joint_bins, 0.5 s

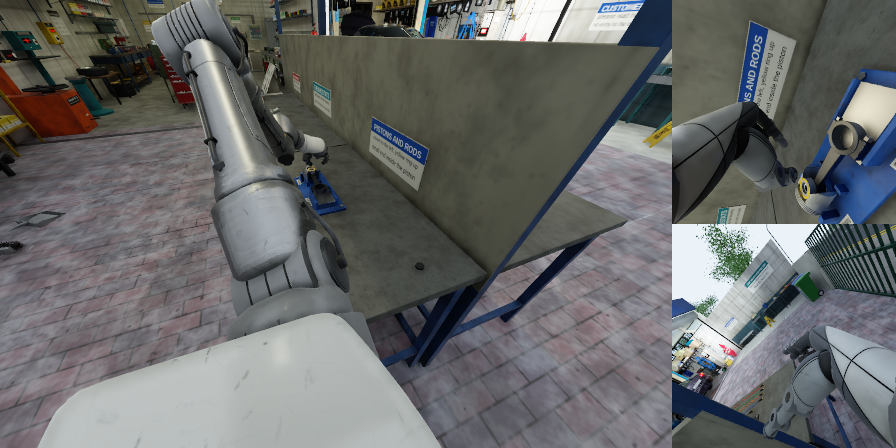R joints 82 45 -26 115 -127 79 -49, 581 37 498, 32 92 -22, 93 -35 -11, 104, tips 9 -10 133, 25 112 135, 7 113 135, -11 113 131. L joints 28 128 -96 96 82 24 -5, 278 902 138, 14 57 -81, -99 14 -7, 20, tips 14 -25 134, 17 -76 136, 7 -47 80, -11 -43 71. Torso joints 627. Base. Head 71 40. Camera 80 83 535, 24 72 -65, 95 -32 0

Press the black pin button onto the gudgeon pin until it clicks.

128 128 128 128 128 128 128 255 128 128 128 128 128 128 128 128 128 128 128 128 121 146 131 176 74 166 103 51 128 128 128 128 128 128 128 128 128 128 128 128 128 128 128 128 128 128
